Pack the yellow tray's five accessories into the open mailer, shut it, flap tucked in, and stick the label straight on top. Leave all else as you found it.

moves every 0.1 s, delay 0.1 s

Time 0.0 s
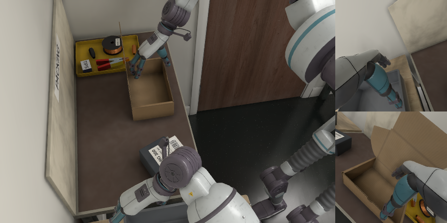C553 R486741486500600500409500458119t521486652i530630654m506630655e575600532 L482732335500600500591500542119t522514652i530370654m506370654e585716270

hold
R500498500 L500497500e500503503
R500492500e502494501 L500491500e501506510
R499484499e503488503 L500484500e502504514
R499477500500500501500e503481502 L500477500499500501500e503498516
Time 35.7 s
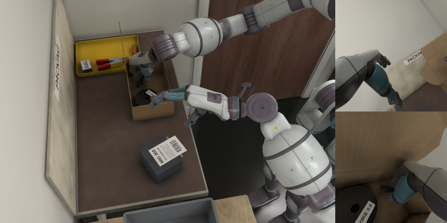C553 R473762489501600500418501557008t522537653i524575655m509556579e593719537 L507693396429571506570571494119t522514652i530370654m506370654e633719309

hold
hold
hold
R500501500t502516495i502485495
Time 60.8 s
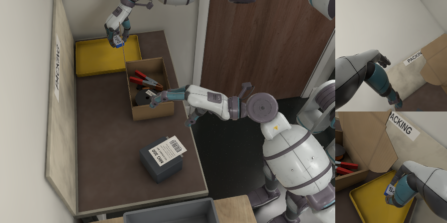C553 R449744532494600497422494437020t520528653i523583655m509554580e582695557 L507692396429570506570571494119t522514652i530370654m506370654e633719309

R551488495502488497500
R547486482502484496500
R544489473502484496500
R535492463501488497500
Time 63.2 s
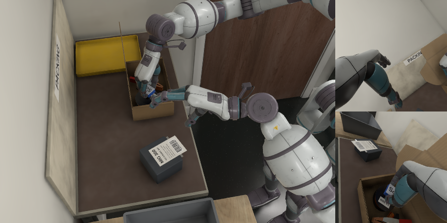C553 R483748461500600500443500418021t521528653i523583655m509556579e588708548 L507693396429571506570571494119t522514652i530370654m506370654e633719309

R500512500
R501504500
hold
hold
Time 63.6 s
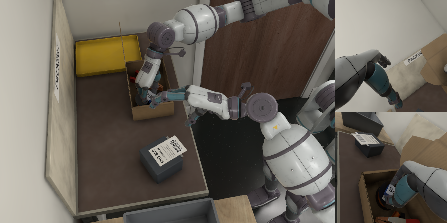C553 R483755461500600500443499418021t521528653i523583655m509556579e589710547 L507693396429571506570571494119t522514652i530370654m506370654e633719309

R500501500t502518496i502483496 Lt500499500i500501500m500501500
R499502500t501508499i501493499 Lt500496501i500504501m500505500
Rt500499500i500501500 Lt500493501i500507501m500508500
R500500500 Lt500491501i500509501m500510500
R500489502i500501500 Lt500489500i500510500m500511500
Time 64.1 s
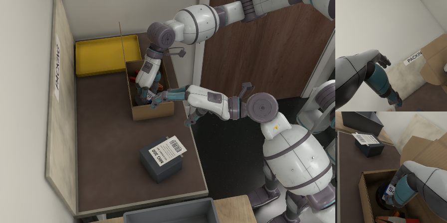C553 R484755461500600500443499418022t521527653i523584655m509556579e589710547 L507693396429571506570571494115t522510653i530374654m506374654e633719309

R499476505t500499500i500501500 L498499502500499499500t500489500i500510500m500511500
R497465516498503503500t500498500i500502500e505491512 L490497514500498498500t499489500i500510500m500511500
R497462529495506505500t500494500i499507500m500499503e518493516 L481495527500497496500t499489500i500511500m500511500
R496463539492508507500t500492500i499510500m500499507 L473494538500495494500t500489500i500511500m500511500
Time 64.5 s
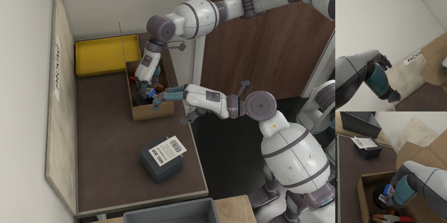C553 R483746464498600499442498419025t521526653i523586655m509556579e590707550 L505692398430572505571570495088t522497653i530388655m506388654e630719312

R494465543492509507500t500490500i499512500m500500507 L469492544500494494500t500488500i500511500m500511500e450498550
R493468545492508507500t500490500i499511500m500500508 L468492545500494493500t500489500i500510500m500511500e451493552
R491469545493507507500t501490500i500510500m500500507 L469491543500494493500t500490500i500511500m500511500e454490553
R491472545494507507500t500494500m500499506 L469493543500494493500t500491500i500511500m500512500e457488554
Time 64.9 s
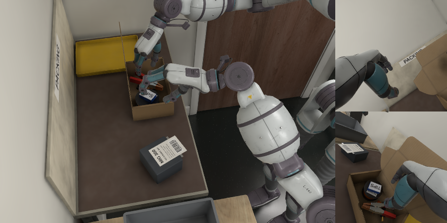C553 R480730481487598488433482428041t521516653i521599655m509555586e601705556 L493690415437578501578563501061t521483653i530401655m506401654e609719332

R490472545494507506500t500498500 L469493544500495494500t500491500i500511500m500512500e454477544
R489472546494507506500 L468492544500495494500t500491500i500506500m500505500e447460529
R488474546494508506500m500500501 L468491543500494493500t500492500i500505500m500504500e444446521
R483476544494508507500 L468492542501494493500t501495499i500507499m500503499e446439521
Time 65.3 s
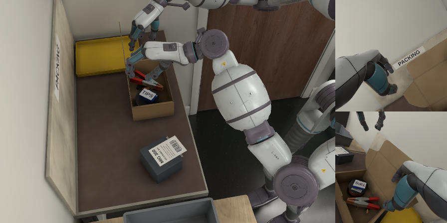C553 R475718500476595481429469437049t521510653i521605655m509554592e609705558 L480687433445584496583555507037t521472653i530414655m506415655e589708350

R477479541494507507500 L469491541501495494500t500501500i500502500m500501500e452437524
R466489532496505504500 L473493535501496495500t500499500m500501500e462444522
R455498522 L479494527501497496500t501492499i500505499m500502500e472453519
R449506512500501501500 L488498514501498497500t500499500i500499500m500501500e485473510
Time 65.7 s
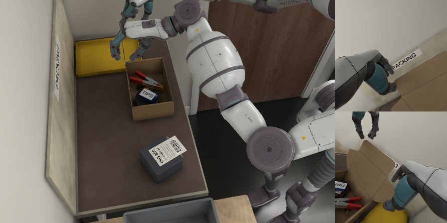C553 R465709517466591475426458447049t521510653i522605655m509554593e606706557 L467684451454588493587547514032t521469653i530417655m506416654e568683360

R448510506 Li500499500
R456511502
R467507500 Lm500499500
R482504500
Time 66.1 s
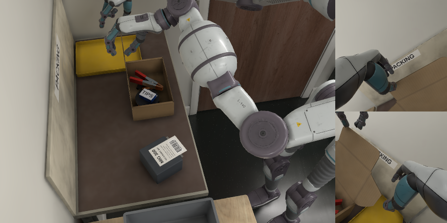C553 R443713521466591475426458448049t521510653i522605655m509554593e588701555 L464684454456590492588544516029t522467653i530417655m506418654e564676363

hold
hold
hold
hold
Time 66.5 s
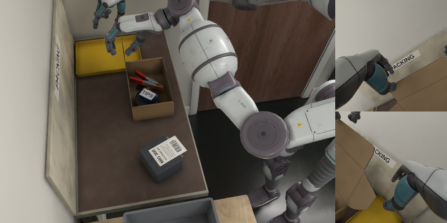C553 R439714521465591475426458448049t521511653i522605655m509554593e584700554 L464684454456590492588544516030t521468653i530417655m506417654e565676363

hold
hold
R499501500 L499500500
hold
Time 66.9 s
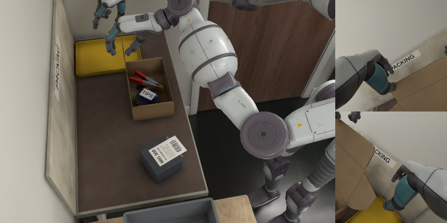C553 R439714521465591476426458448049t521511653i522605655m509554593e585701553 L464684454456590493588544516030t521468653i530417655m506417654e565676363

R500500499
hold
R500500500
Rt500499500i500502500m500500501
Rt500494501i502508501m499501514
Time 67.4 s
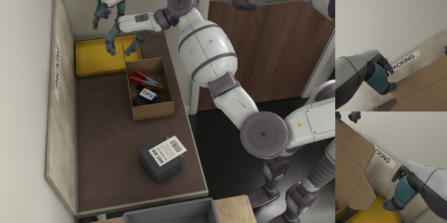C553 R439714521465591476426458448049t521510653i522605655m509554593e584701553 L464684454456590493588544516030t521468653i530417655m506417654e565676363

Rt500486501i505516501m498515539
Rt501480499i507517499m497550556
Rt501482498i507516498m498566547
Rm499555523
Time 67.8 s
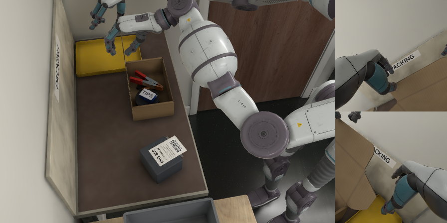C553 R439714521465591476426458448087t521494654i527622656m506581643e584701553 L464684454456590493588544516030t521468653i530417655m506417654e565676363

Rm500530503
Ri500504499m500516499
hold
Rm500505500
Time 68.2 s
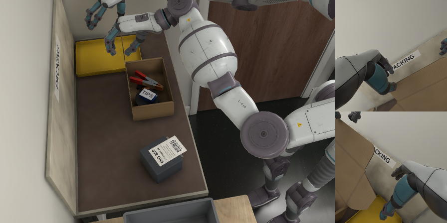C553 R439714521465591476426458448119t522487652i530629654m506627654e584701553 L464684454456590493588544516030t521468653i530417655m506417654e565676363

hold
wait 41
L502509505500500499500t500499500i500501500e498494500
L504517509t500496500i500504500m500504500e496489499
L503519507500500499500t500495500i500505500e495487497
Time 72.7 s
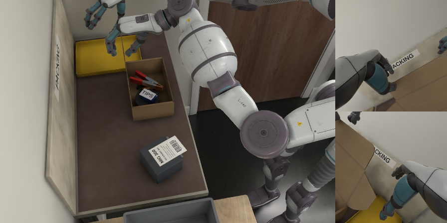C553 R439714521465591476426458448119t522487652i530630654m506630654e584701553 L465686455457590492588544516030t521467653i530417655m506417654e564675363

L502517502i500505500m500504500e495487494
L500510499t500496500i500505500m500505500e497491495
L500503499t500497500i500505500
Lt500497500i500505500m500505500
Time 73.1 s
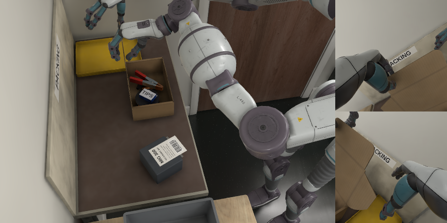C553 R439714521465591476426458448119t522487652i530630653m506630654e584701553 L465692456457590492589543516018t522462653i530424655m506422654e563670361

Lt500496500i500505500m500505500
Li500505500m500505500
Lt500496500i500506500m500505500
Lt500496500i500506500m500505500
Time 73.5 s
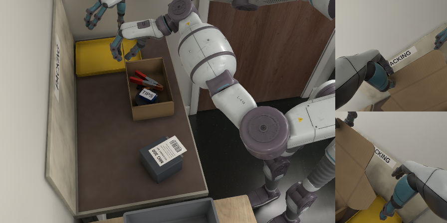C553 R439714521465591476426458448119t522487652i530630654m506630654e584701553 L465692456458590492589543516009t522458653i530430655m506428654e563670361

L502500501t500496500i500505500m500505500
L510500502500500501500t499496500m500505500e497493496
L518502503499500503500t500497499i500504498m500500499e496488491
L518504503498500507500t501490496i500508496m500501498e498493492
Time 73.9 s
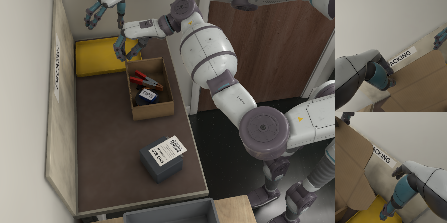C553 R439714521465591476426458448119t522487652i530630654m506630654e584701553 L468692457456590492588544516002t521456654i530434655m506433655e562669360

L513507503498500512500t502484494i500511495m500503497
L507510501497500515500i499511496m500504498e506516498
L503513501497500516500i499512495e508520500
L499518500497500517500m500505498e510525502
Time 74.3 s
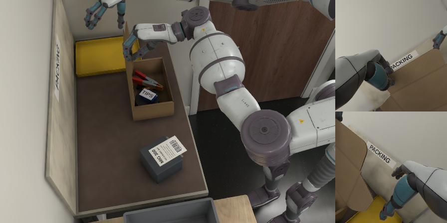C553 R439714521465591476426458448119t522487652i530630654m506630654e584701553 L473694458441580490579560514000t522452652i530433655m506432654e563670357

L495521499496500517500i500514495e513531504
L494527499496500517500t502488496i500514495e516536506
L493530499496500517500e518537508
L492530499496500518500e518535510
